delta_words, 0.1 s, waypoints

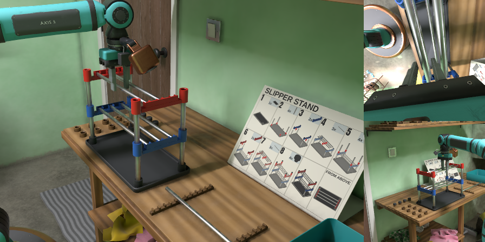R -187 383 1104, -1 100 0, 81 1 59, 34. Base. Camera 671, 1 41 91, 100 -2 0

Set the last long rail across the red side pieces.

R right 15 up 34 near 17 tipright 1
